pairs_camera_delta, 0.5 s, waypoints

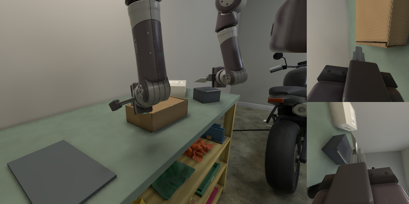R 302 -129 831, -10 -12 99, -3 -99 -12, 4. L -69 2 579, -32 15 94, 17 98 -10, 0. Base. Camera 285, -2 -96 -30

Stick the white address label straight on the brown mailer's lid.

R: position x=-149 y=+24 z=-116 rotation rx=+0.3 ry=-15.5 rz=-4.7 grip=-4 | L: position x=-1 y=+1 z=+1 rotation rx=-0.1 ry=+0.0 rz=+0.0 grip=+1 | base forward=+0 left=+0 turn_left=+0.0
